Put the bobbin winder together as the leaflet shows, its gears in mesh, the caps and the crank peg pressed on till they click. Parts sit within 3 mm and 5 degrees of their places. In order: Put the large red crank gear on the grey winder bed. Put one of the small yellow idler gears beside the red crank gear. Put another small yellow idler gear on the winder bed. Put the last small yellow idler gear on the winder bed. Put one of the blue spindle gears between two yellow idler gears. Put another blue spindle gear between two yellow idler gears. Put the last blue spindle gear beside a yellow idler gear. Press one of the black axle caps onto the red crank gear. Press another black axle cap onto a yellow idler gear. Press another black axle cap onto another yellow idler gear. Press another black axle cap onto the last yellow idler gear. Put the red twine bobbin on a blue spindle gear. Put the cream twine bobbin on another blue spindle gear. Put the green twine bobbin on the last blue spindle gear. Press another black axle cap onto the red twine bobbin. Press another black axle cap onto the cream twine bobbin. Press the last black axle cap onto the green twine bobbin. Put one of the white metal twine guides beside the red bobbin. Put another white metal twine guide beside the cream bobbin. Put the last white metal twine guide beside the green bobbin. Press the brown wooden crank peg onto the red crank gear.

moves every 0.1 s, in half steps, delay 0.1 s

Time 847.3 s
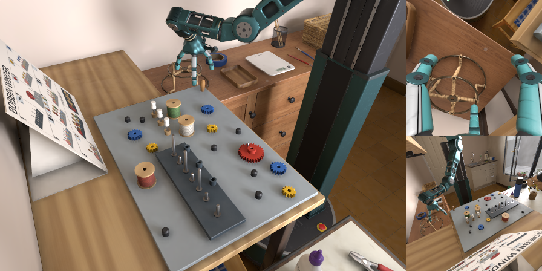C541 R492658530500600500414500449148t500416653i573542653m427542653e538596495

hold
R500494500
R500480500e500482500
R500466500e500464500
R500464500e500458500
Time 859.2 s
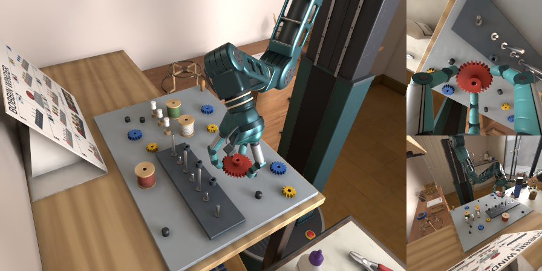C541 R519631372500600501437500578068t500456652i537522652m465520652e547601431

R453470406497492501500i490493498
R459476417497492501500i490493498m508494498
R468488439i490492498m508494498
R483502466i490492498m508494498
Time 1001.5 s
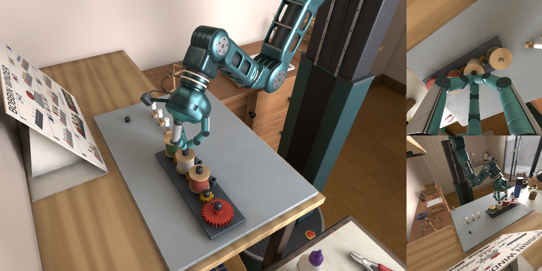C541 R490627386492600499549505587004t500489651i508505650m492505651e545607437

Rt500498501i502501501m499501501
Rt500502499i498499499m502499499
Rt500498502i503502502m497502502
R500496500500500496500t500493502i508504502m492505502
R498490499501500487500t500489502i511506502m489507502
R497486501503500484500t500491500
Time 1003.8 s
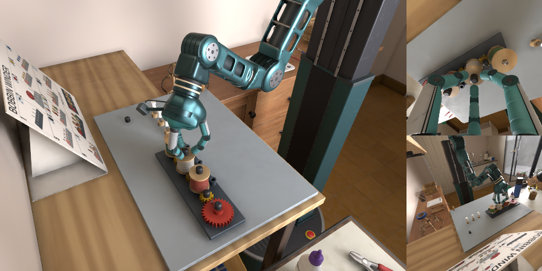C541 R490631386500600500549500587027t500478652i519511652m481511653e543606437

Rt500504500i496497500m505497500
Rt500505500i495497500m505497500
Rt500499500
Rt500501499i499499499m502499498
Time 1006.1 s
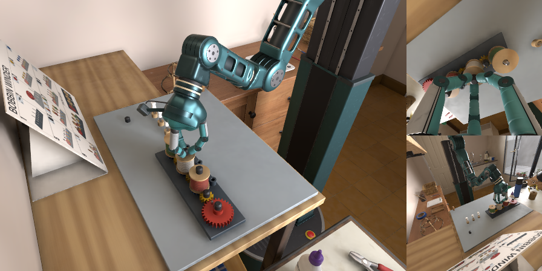C541 R490632385500600500550500587010t500487651i511507651m489507651e543606437

hold
hold
R500492500t500517491i480488486m521488486
Rt500501500i499500500m501500500
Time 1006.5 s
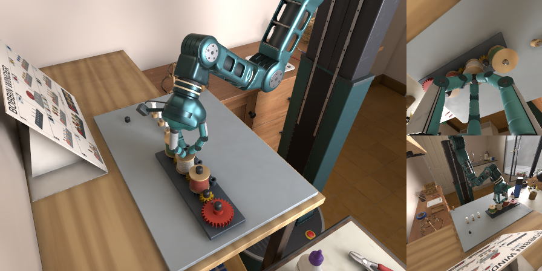C541 R490632385500600500550500587010t500487651i511507651m489507651e543606437

Rt500499500i501500500m499500500
Rt500499499i501501499m499500499
Rt500499499i501500499m499500499
Rt500498499i502501499m499501499
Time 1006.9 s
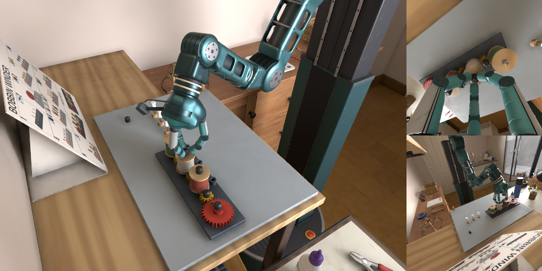C541 R490630385500600500550500587015t500485651i513508651m486508652e543606437

Rt500494501i505503501m495503501
Rt500494501i505503501m494503501
Rt500495501
Ri503502501
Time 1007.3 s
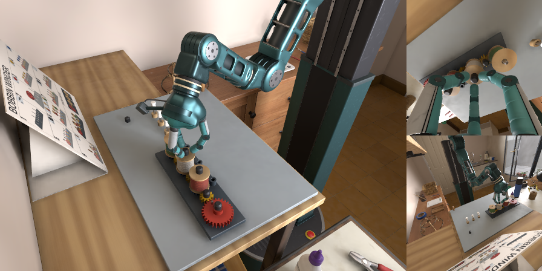C541 R490630385500600500550500587025t500479652i518510652m482510652e543606437

R499484502
R498454504
R481446522
R454466552500502500500
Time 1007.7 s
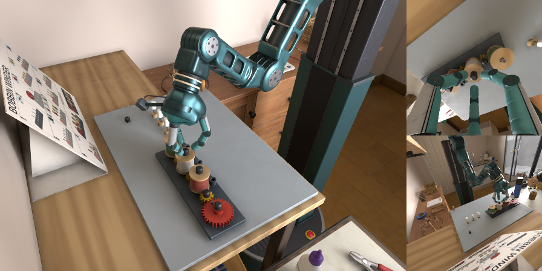C541 R489624386500600500549500587029t500477652i520511652m480511652e540604435

R435492574
R430512582501502498500
R429524584500502500500
R430530582500502500500t500499500
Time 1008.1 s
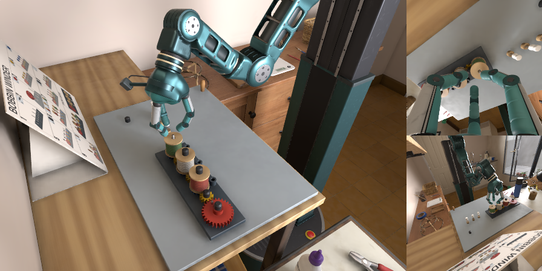C541 R476624401501600500551500586029t500477652i520512652m480511652e533603442

R430532580
R431532579
R431536579
R431538579
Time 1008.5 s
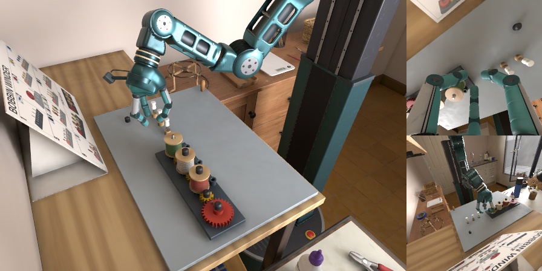C541 R461631418501600500551500586030t500476652i520512652m480511652e527601450

R431538579
R431540579499498502500
R438540573501496503500
R447538564501496503500
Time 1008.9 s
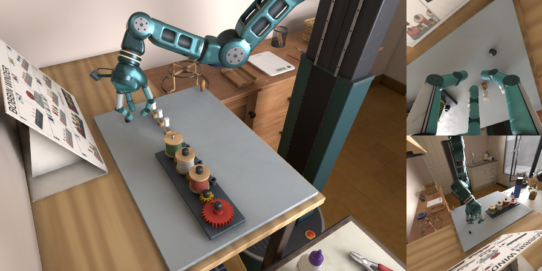C541 R447639435501600499550500586030t500476652i520512652m480511652e518595457

R462532544
R480526524
R492516507
hold
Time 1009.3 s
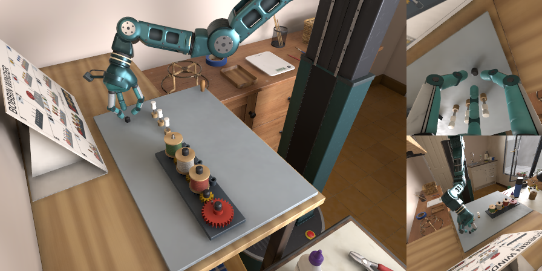C541 R440646443500600500549500587030t500476652i520512652m480511652e514592460

R501500498
hold
hold
hold
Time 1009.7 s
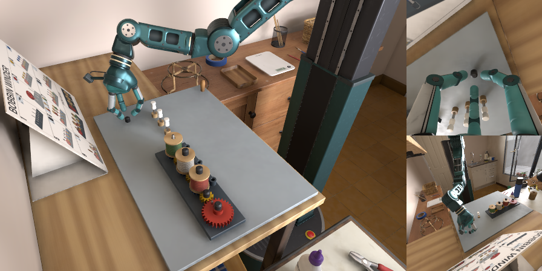C541 R440646443500600500549500587030t500476652i520512652m480511652e514592460

R500518500500498500500
R501532498
R501528498
R500514500
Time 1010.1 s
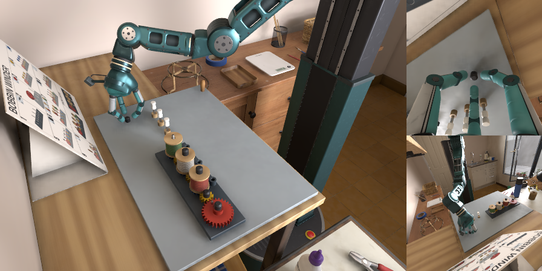C541 R440650443500600500549500587030t500476652i520512652m480511652e514592460

R500506500
hold
hold
hold
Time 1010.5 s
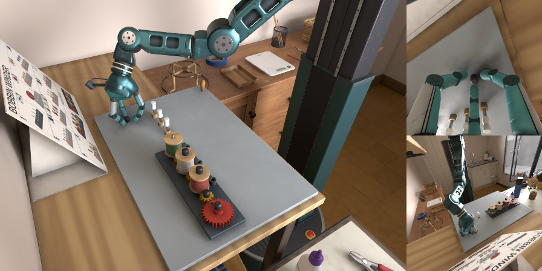C541 R440652443500600500549500587030t500476652i520512652m480511652e514592460

Rt500505500i495497500m505497500
Rt500510500i491495500m509495500
Ri493496500m507496500
Rt500503499i495497498m505497498
Rt500505497i491495495m509495495
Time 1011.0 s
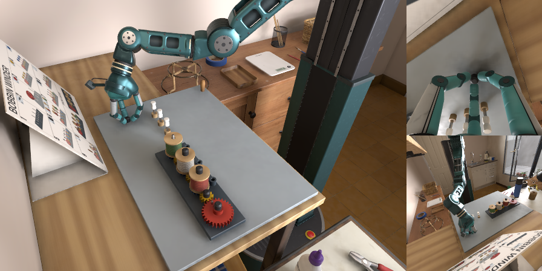C541 R440652443500600500549500587015t500485652i514508653m487508653e514592460

Rt500507496i489494494m511494494
R507486494
R516462483t500507497
R534448465501502498500
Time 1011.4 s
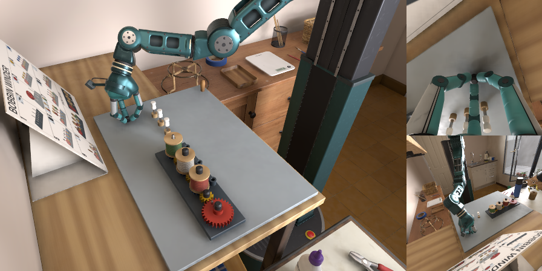C541 R441649442500600500549500587012t500485651i512507652m488507652e516593460

R554444443501504498500
R570450429
R574452424500502500500
R574456424
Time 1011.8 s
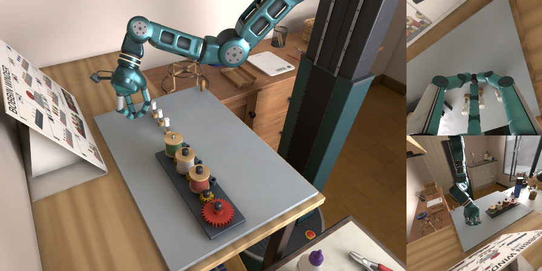C541 R452638430500600500550500587012t500485651i512507652m488507652e525600454

R574458424
R575462422
R575466422
R571470427499498497500
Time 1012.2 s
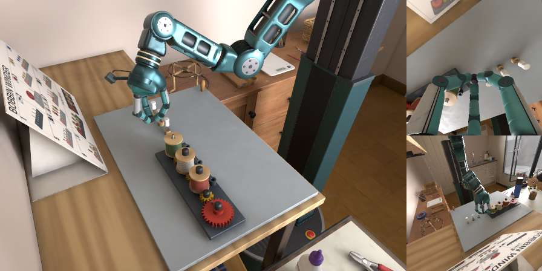C541 R468629414499600500551500586012t500485651i512507652m488507652e533604447

R563476434
R547488451
R529504471
R512510488
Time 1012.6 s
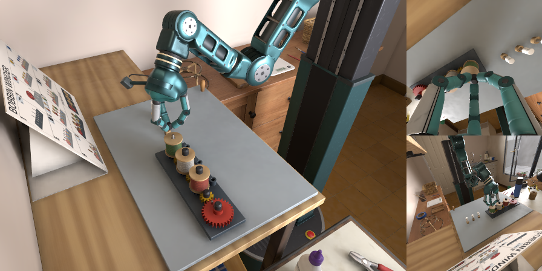C541 R480625401500600500550500587012t500485651i512507652m488507652e537605442

hold
R500502500500498500500
hold
R500500500
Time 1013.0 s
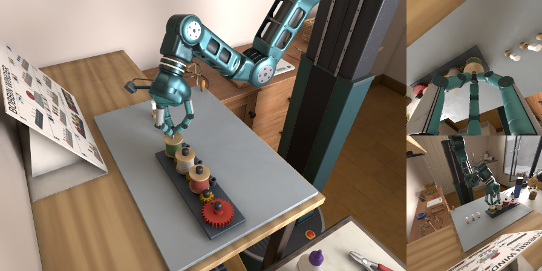C541 R481627401500600500549500587012t500485651i512507652m488507652e538606442

hold
hold
R498506499500500496500
R498512499499500493500
R500520500i491494495m509494495
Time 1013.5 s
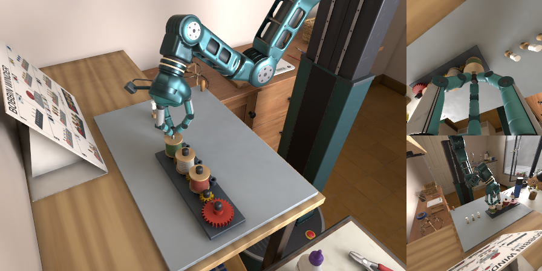C541 R481628401502600500549499587012t500485651i512507652m488507652e537605442

R500524500
R502516501i492494495m509493495
Ri492494495m509493495
Ri492494495m509493495
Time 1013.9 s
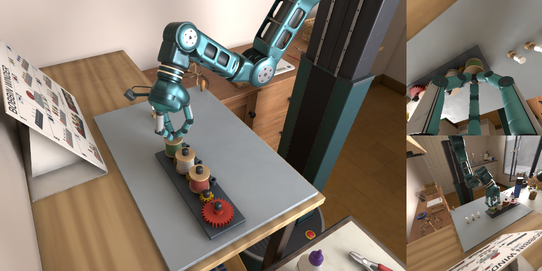C541 R481631401504600500549499587012t500485651i512507652m488507652e538606443

Ri492493495m509493495
Rt500510495i488491493m513491492
R500504500t500520489i476484483m525484482
R500508500t500530480i465478468m535478467
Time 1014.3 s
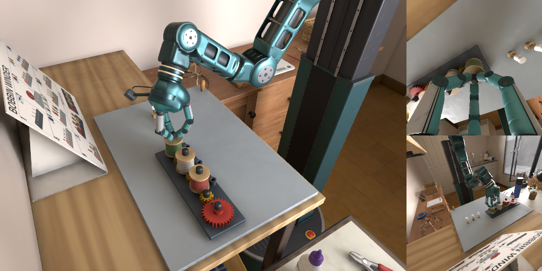C541 R481631401503600500549499587011t500486651i512507651m489507652e539606443

R500514500t500530479i464478467m535478466
R500518500i465478467m535478467
R500520500t500529480i465478467m535479467
R500516500i465478468m535479468
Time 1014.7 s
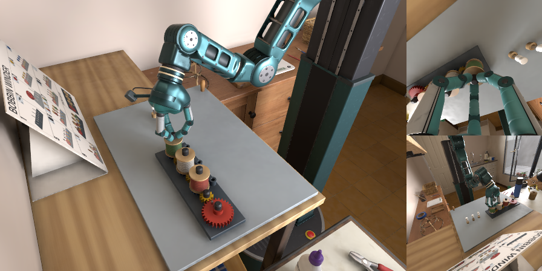C541 R481632400503600499549500587010t500487650i512507651m489506651e539606443

R500502500t500528481i465478468m535479468
R500490500i465478468m535479468
R500490500i465478468m535479468
Ri465478467
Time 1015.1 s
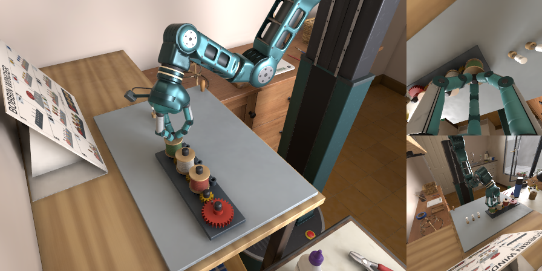C541 R481632400504600500549498587010t500487650i512507651m489506651e539606443

Ri464478467m535479467
Ri464478467m535479467
Rt500522486i471482477m528483477
Rt500508496i489493494m511493494
Rt500499500i501500500m500500501
